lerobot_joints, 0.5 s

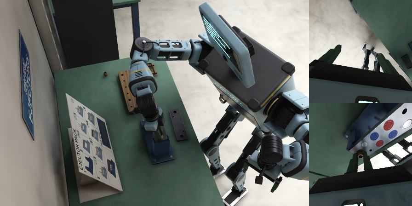R joints 137 29 -101 93 119 -80 115, 499 -84 161, -16 21 -96, -81 -59 0, 16. L joints 146 72 -83 115 -67 115 -122, 388 372 278, -1 0 -100, 17 -99 0, 110. Torso joints 375. Base. Camera 1078 646 1510, -38 -51 -77, -79 62 -1
{"right_j1.pos": 136.6, "right_j2.pos": 28.8, "right_j3.pos": -100.8, "right_j4.pos": 93.1, "right_j5.pos": 118.7, "right_j6.pos": -80.4, "right_j7.pos": 114.5, "right_grip.pos": 15, "left_j1.pos": 145.6, "left_j2.pos": 71.8, "left_j3.pos": -83.1, "left_j4.pos": 114.8, "left_j5.pos": -67.3, "left_j6.pos": 115.2, "left_j7.pos": -121.6, "left_grip.pos": 100, "t1.pos": 374.5, "forward.pos": 0.0, "left.pos": 0.0, "turn_left.pos": 0.0}

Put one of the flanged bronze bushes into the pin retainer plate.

{"right_j1.pos": 136.0, "right_j2.pos": 28.9, "right_j3.pos": -101.0, "right_j4.pos": 93.4, "right_j5.pos": 118.2, "right_j6.pos": -79.8, "right_j7.pos": 114.6, "right_grip.pos": 0, "left_j1.pos": 145.6, "left_j2.pos": 71.8, "left_j3.pos": -83.1, "left_j4.pos": 114.9, "left_j5.pos": -67.3, "left_j6.pos": 115.2, "left_j7.pos": -121.6, "left_grip.pos": 100, "t1.pos": 374.5, "forward.pos": 0.0, "left.pos": 0.0, "turn_left.pos": 0.0}
